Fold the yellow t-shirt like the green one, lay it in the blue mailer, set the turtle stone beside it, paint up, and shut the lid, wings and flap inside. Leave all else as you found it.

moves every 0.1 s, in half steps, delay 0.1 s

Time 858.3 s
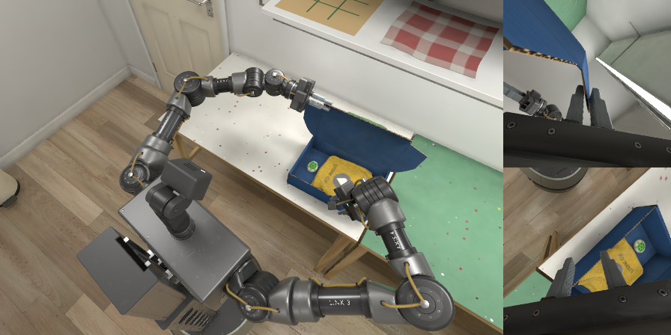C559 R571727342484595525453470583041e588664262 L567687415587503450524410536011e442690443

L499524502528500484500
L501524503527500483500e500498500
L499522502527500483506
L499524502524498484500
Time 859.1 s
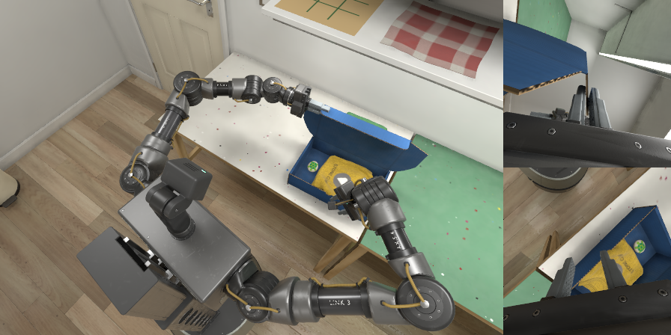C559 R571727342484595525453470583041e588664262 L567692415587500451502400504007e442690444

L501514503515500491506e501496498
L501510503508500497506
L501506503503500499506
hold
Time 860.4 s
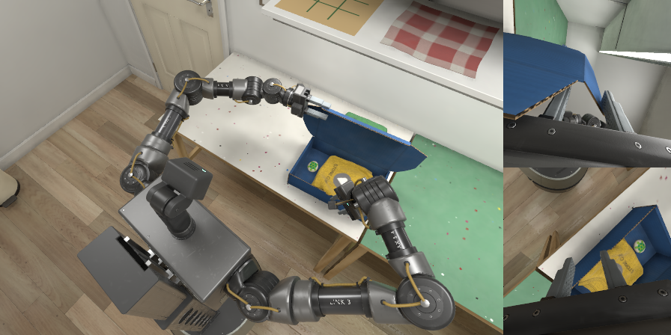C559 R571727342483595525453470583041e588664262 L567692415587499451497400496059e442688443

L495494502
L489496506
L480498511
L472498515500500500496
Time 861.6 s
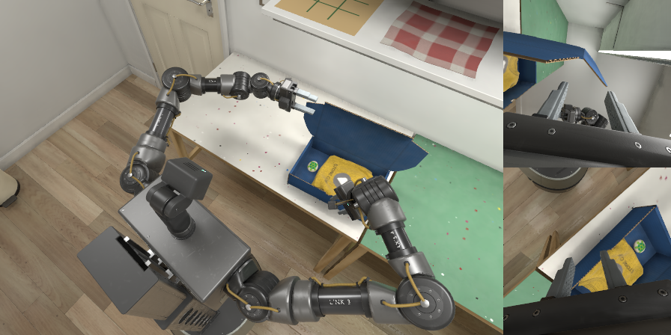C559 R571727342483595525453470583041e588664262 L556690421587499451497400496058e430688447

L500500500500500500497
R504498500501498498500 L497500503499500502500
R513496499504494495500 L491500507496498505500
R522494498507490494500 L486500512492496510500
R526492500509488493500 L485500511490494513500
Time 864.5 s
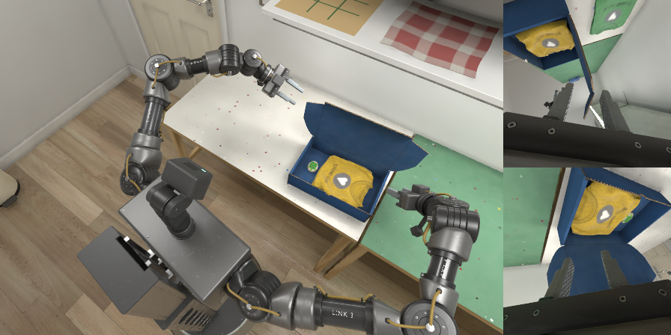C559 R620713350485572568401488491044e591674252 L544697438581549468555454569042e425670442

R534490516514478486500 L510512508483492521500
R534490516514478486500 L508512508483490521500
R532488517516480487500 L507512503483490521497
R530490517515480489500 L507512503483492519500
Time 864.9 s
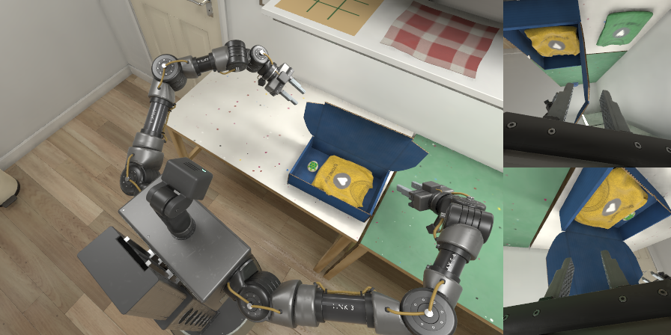C559 R627711354480566573403499474044e592674258 L546700440575556466556472578042e432668440

R530490517514480488500 L509514499485492520500
R529490519514480488500 L509516499485492520500
R525492517514482488500 L507516499487492516500
R524492516514482488500 L508516497488494512500
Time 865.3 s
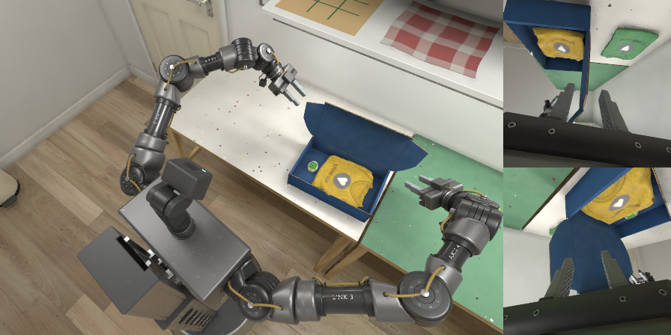C559 R633709357474560576409510461044e593674267 L548703440569562463555489583039e438668437

R524492516511484489500 L512518492492496510497
R524492516510484491500 L521524487
R522494516510486491500 L528530484
R520494515510486491500 L534532481
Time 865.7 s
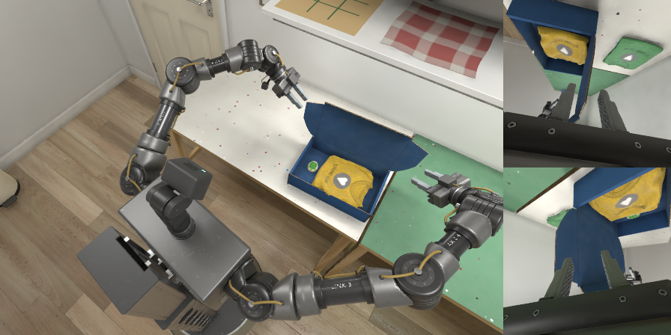C559 R638707360469556577415520451044e593675277 L551707438566564461553496585036e444670436

R518494514509488493500 L534530481
R514496512509488493500 L530528480
R509498510507492494500 L521522485500500500497
R505498504 L511510494500500500497
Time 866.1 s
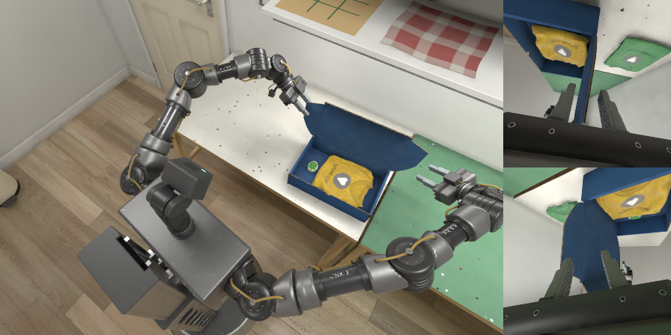C559 R642707363465553578421528445044e593679285 L558713434566564461553496585036e449673435

L503500499
L498498499
hold
hold
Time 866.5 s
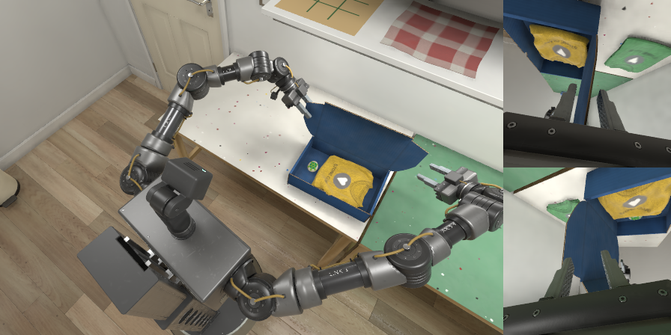C559 R642706363465552578422529445044e594679286 L558714433566564461553496585033e449674435

hold
L500498500500500500496
L499498502
L497500501503500499496
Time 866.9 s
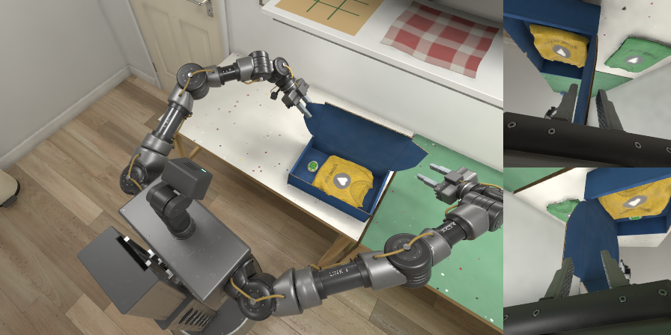C559 R642706363465552578421529445044e594679286 L558714434566564461553496585029e450674435

hold
L500500500500500500496
hold
L500500500500500500496
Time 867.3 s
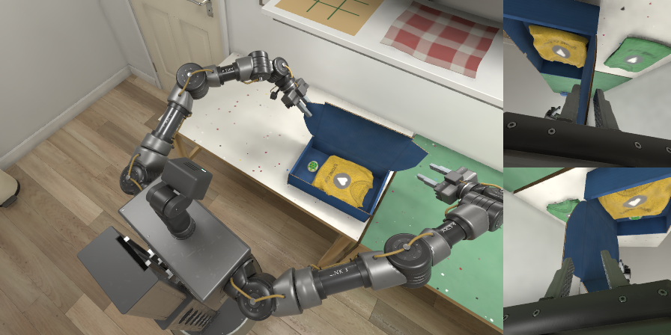C559 R642706363465552578421529445044e594679286 L558714434566564462553495585022e449673435

hold
L498498499500500500496
hold
L500500500500500500496
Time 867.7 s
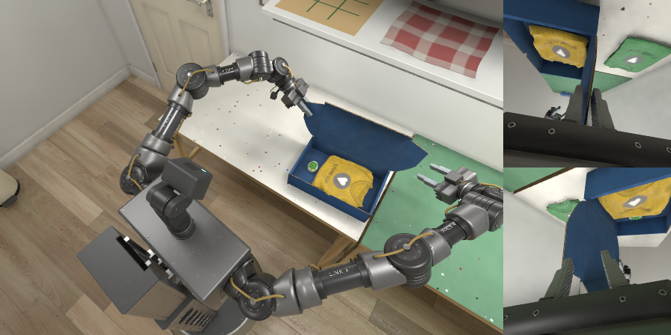C559 R642706363465552578421529445044e594679286 L558714434566564462553495585014e449673435

hold
L500500500500500500497
hold
L500500500500500500497
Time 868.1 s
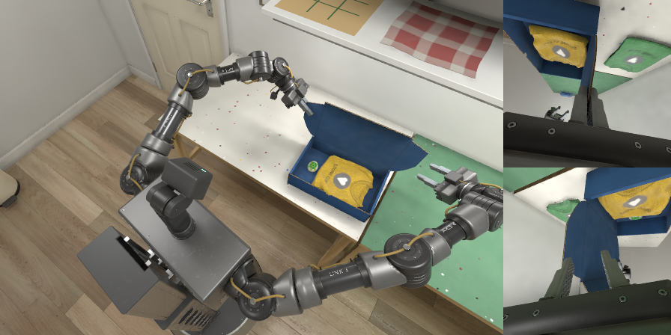C559 R642706363465552578421529445044e594679286 L558714434566564462553495585004e449673435

hold
L499500497503500499500
L496500494503500497506
L493500491509500495500
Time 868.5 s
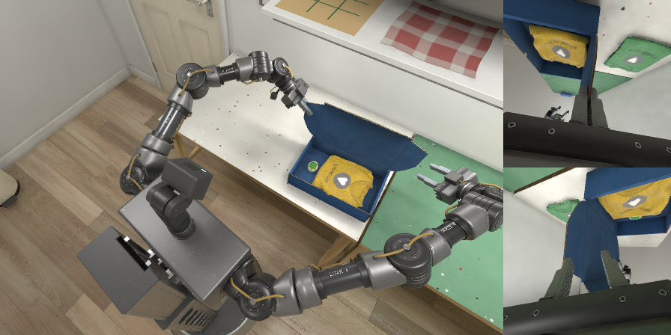C559 R642706363465552578421529445044e594679286 L558714433567564463553494585003e448673435

L490502487512500492500
L489502485513500490500
L489502485515500491500
L490504483515500491500
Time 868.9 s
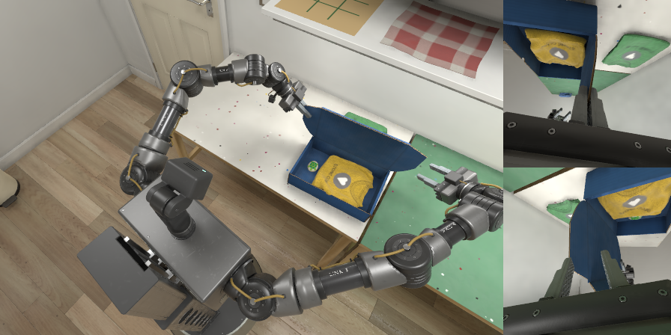C559 R642706363465552578421529445044e594679286 L556715430571563469552483584003e443673438

L490504483515500491500
R499500502 L489504485512502492500
R498502506 L490504487511502494500
R497504507 L493502491509502495500
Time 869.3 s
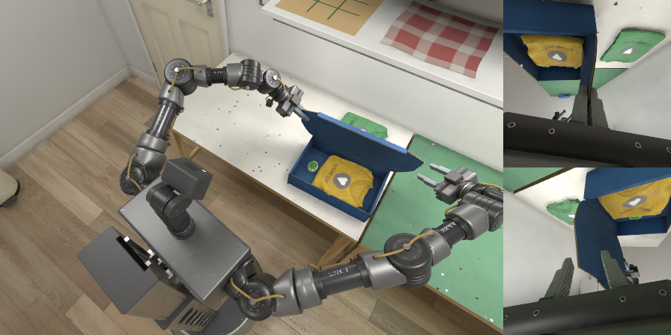C559 R642707364465552578421529445044e593679286 L554715427575562475550472582003e438672439

R496504509 L494502493506500496500
R495508513
R493510517
R490514520
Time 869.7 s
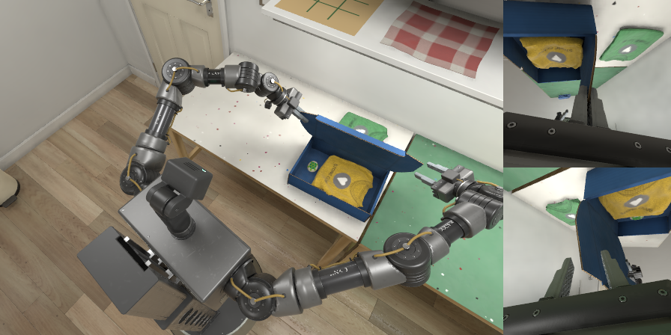C559 R641708366465552578421529445044e594680286 L554716426575561476550470581003e437672440

R488516523
R487518525
R489516526
R490514524
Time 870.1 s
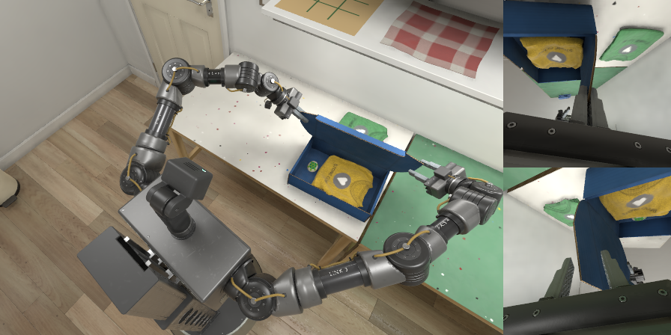C559 R638712372465552578421529445044e594681287 L554716426575561476550470581003e437672440

R492512520
R494510515
R494506508
hold
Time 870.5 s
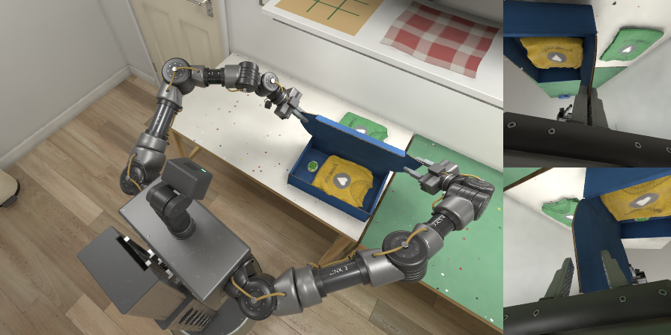C559 R637714375465552578422529445044e594682288 L554716426575561476550470581003e437672440

R500500500
hold
hold
R496502498500500500496 L501502498501498498500
R493504495 L499502497500492496500
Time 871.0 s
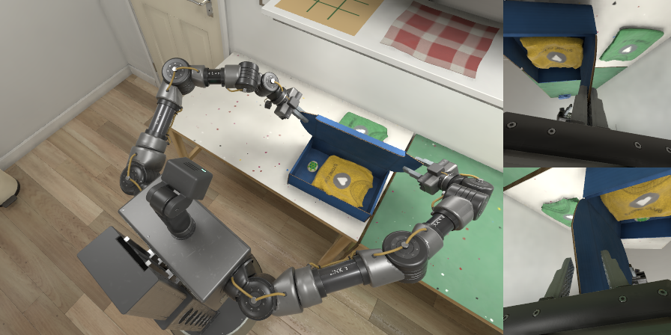C559 R636714375465552578421529445043e594682288 L553716426576561477549470582003e437672440

R492506492 L498502495499484493500
R490508492500498500496 L497504492497478492500
R490508494 L498504490497472492500
R490508494500500500496 L498504490495470491500
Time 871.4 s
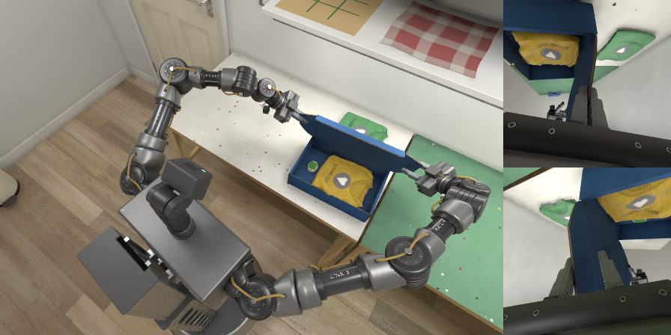C559 R635716373465552577422529445032e595682284 L553716425582556489532470590003e434673441

R492506494 L498504490495472491500
R493506495500500500496 L499502493497474492500
L500502496496480494500
R498502499499502502496 L500500496497482497500e507492494
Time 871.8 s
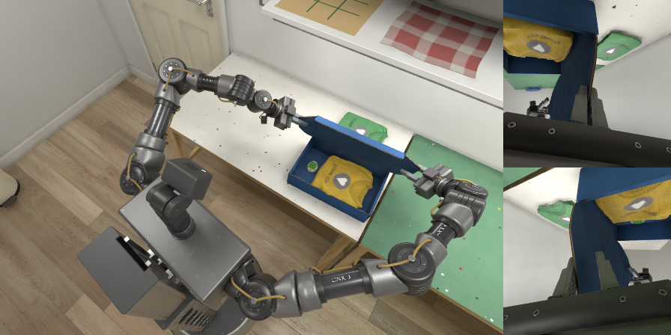C559 R634717372465552578422529445025e595682281 L552717423585552501516472595003e434674442

R496502498501512503500 L500502496497480497500
R493502497504522506496 L500502494498478495500
R492502494505528509500 L502504490496472494500
R489504495505530509496 L503504488495468491500
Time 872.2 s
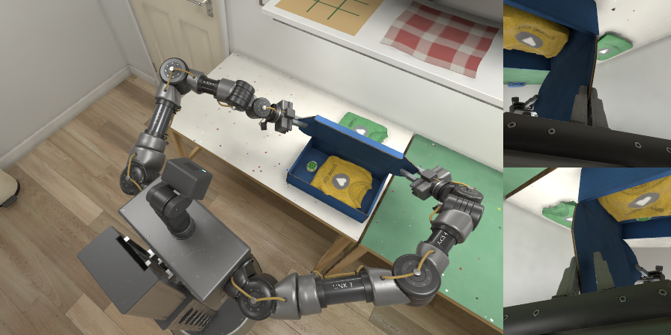C559 R633717372473550583414527456021e596685271 L552717422586549512501474597003e436672440

R488504497507534509500 L503504488495466491500e542474472
R486504498507536509496 L505504487495466491500
R486504498507536509500 L506504485495464491500
R485502500507536509496 L507504483495464491500
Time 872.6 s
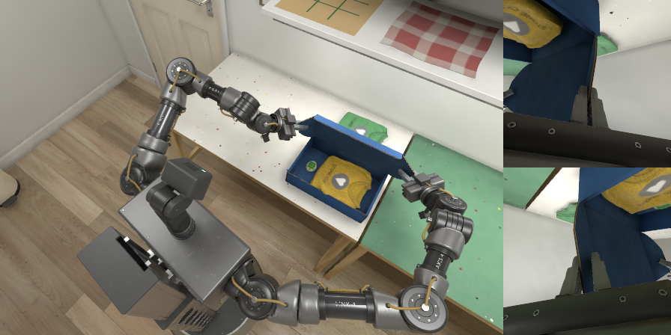C559 R631718371492545589405522480015e597691257 L552718420584544532475479594003e446667434

R484502502508538512500 L509504484495464491500
R484502502508536512497 L508504486495464491500
R486502503507534509500 L507504488495466491500
R488500504505534509497 L507504488495468491500e568472420
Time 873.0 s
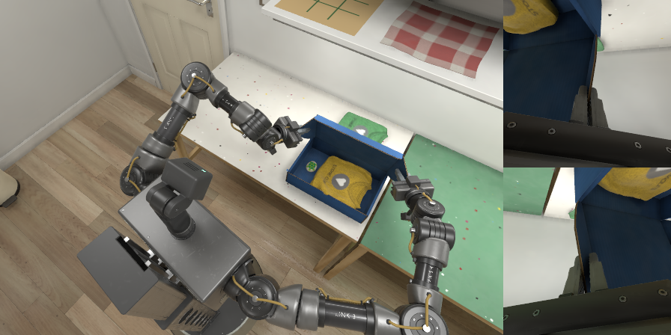C559 R628718371514541590401514509006e596695249 L554718417575540553448486584003e461662421

R488500504506530507500 L508502490494472493500e557466415
R491498501506526507509 L505502493496476494511e546468421
R495498502505516504500 L502502496499484497500e531478441
R497498503501508503520 L501502498501490498521e519484460
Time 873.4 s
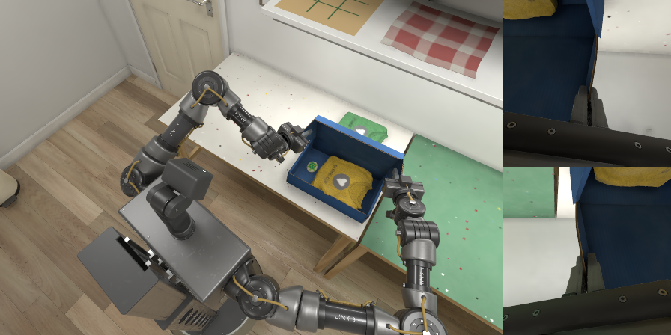C559 R627718371526539589403510524014e596695248 L555718416568539562436490576007e470656406

R492502503 L503502497e512488470
R488502504500502500509 L508500492500498500513e508488475
R483502504 L510500487e508494480
R481502505500500500506 L513502484500500500505e511500483
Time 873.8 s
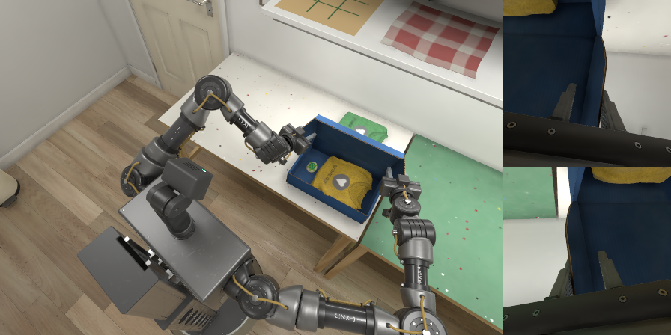C559 R624719372527539588404510526034e596695249 L556719415567539563435491575035e472654401

R480502507 L515502485
R479502509 L515502485
R478502510 L514502486
R480502511 L516502487
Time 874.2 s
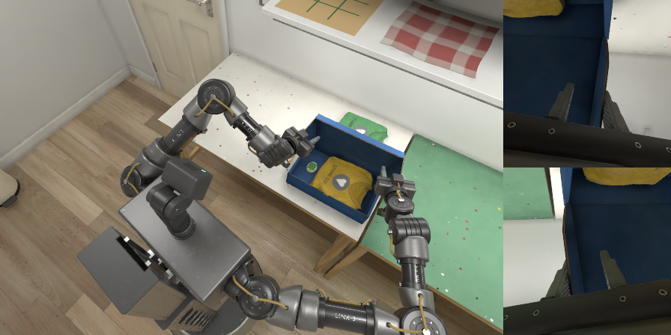C559 R621719373528539588404510526042e596695249 L559719412567538564434491575041e475655398

R480502511 L516502487
R483500510 L513502490
R488500508 L509502493
hold
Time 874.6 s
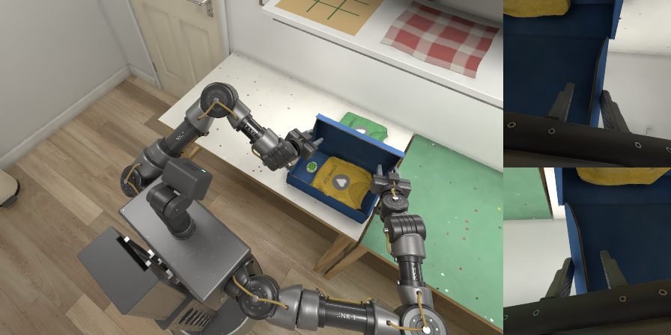C559 R618719374528539588404510526042e596695250 L561719410567538564434490575041e477656396

R494500504
hold
hold
hold
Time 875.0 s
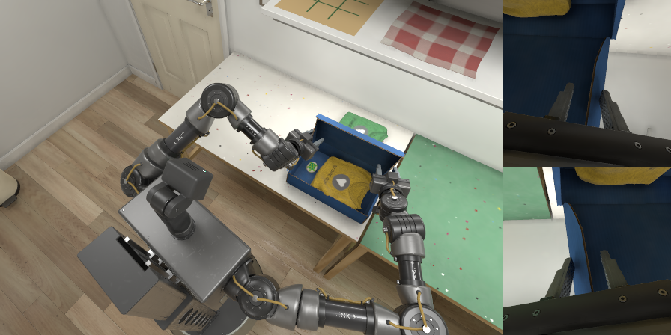C559 R618719374528539588404510526042e596695251 L561719410567538564434490575041e477656396

R493502501502498501503 L500502496498502499504
R491502501502496501508 L500502494499504497509
R489504500502496501500 L502504490499504497500
R490504498504496502504 L500504489499506497514
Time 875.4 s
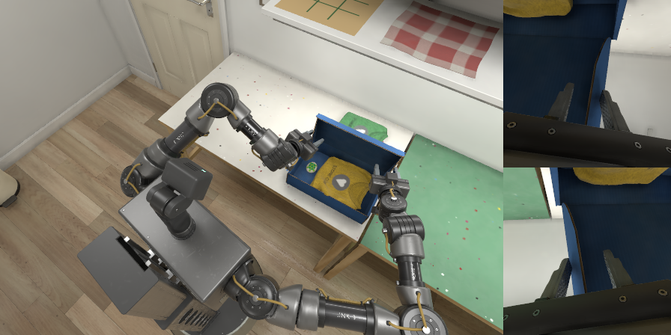C559 R617719374527538589404509526051e596695250 L561719409568537563435492575050e477656396

R488506497504496502500 L501504487496506494500
R486506496505496504504 L499504487494508493504
R486504496505494504500 L499504487492510492500
R487504495504494506505 L497504486492512492504
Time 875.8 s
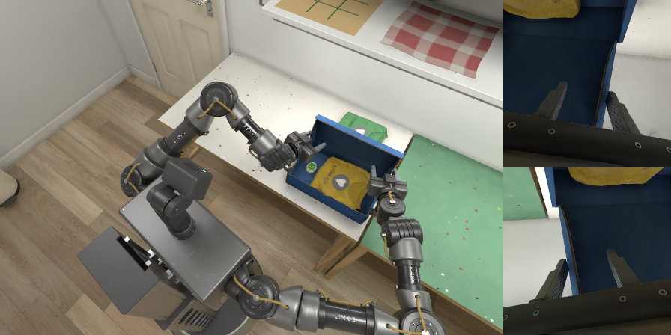C559 R615720373524535591403506523066e596697248 L561720406573536557439498579066e476656399

R485506494504494506500 L497504486490514494500
R483506493503492508504 L496504483488516493504
R485504494505492509500 L494502482487516490500
R486504492505492509504 L494504482487518490505
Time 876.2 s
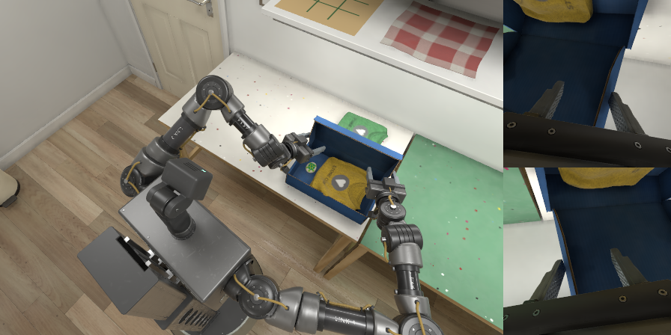C559 R613720372519533592402501520071e595699245 L560720404580536548447506584070e471657406

R487506490505490509500 L494504482486518492500
R487506490505490509504 L494504484486518492504
R484506491505490509500 L492504484486520492500
R485506489505490509500 L490504483487520490500e459524557
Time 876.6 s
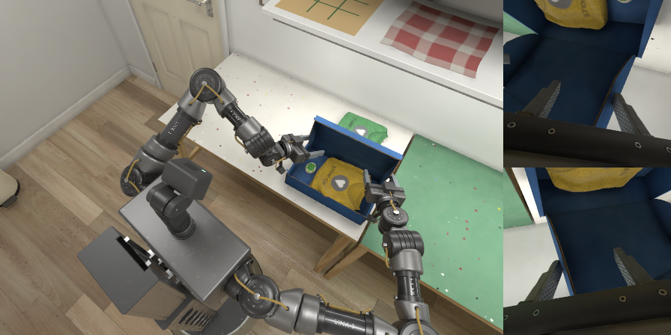C559 R610722370512531594401494514081e595701241 L559721400587535534458517589080e464660417

R488506488505490509500 L489504485489520491500
R489506489508490508500 L489506485490520492500
R492508488506490507500 L490506487490518492500
R492508488506490507500 L489508491492518492500
